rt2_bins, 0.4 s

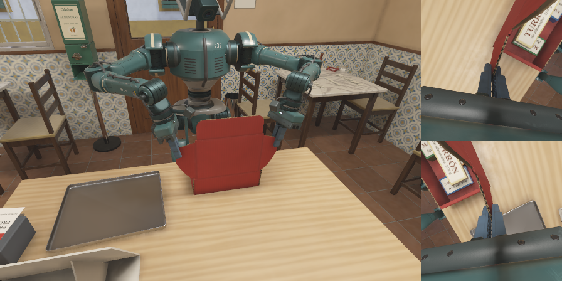R 562 -167 1043, 9 25 -96, 98 -20 4, 4. L 560 167 1042, 10 -24 -97, -97 -25 -4, 4. Base. Camera 1172 -192 1474, -83 18 -54, 20 98 1

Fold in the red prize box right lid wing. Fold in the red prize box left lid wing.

0 114 133 128 126 130 54 240 115 122 128 129 130 201 240 128 128 128
